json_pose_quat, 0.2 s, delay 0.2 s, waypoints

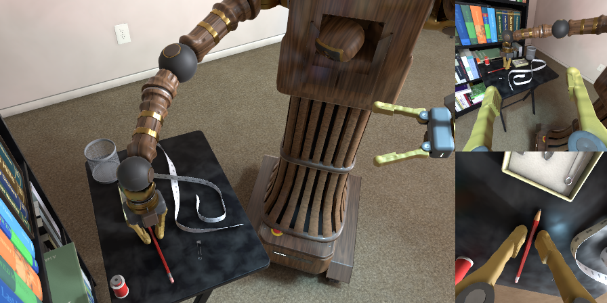R 609 -346 228, 6 6 -100, -71 71 0, 15. L 419 94 522, 8 -97 -23, -91 -16 39, 100. Camera 1014 -30 1020, -66 -21 -72, -30 95 1
{"right": {"position": [0.609, -0.346, 0.228], "rotation": [0.038, -0.382, 0.923, 0.016], "gripper": 0.015}, "left": {"position": [0.419, 0.094, 0.522], "rotation": [0.504, 0.672, -0.404, 0.361], "gripper": 0.100}}

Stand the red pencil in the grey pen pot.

{"right": {"position": [0.609, -0.346, 0.222], "rotation": [0.036, -0.382, 0.923, 0.017], "gripper": 0.000}, "left": {"position": [0.421, 0.093, 0.521]}}
